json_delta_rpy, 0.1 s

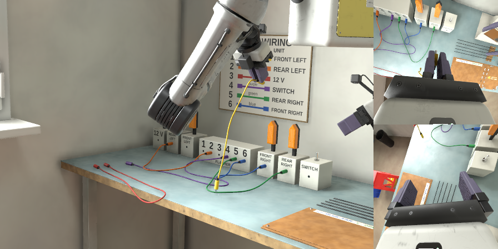R 240 -118 227, 41 68 -61, 80 -59 -12, 94. L 375 88 358, 32 -49 -81, -84 -55 0, 10. Base. Camera -972 662 456, 95 -25 -17, -25 -97 2

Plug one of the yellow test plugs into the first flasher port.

{"left": {"position": {"x": 6.4, "y": 21.5, "z": 0.2}, "rotation": {"roll": -0.2, "pitch": -0.2, "yaw": 2.3}, "grip": 0.00}}
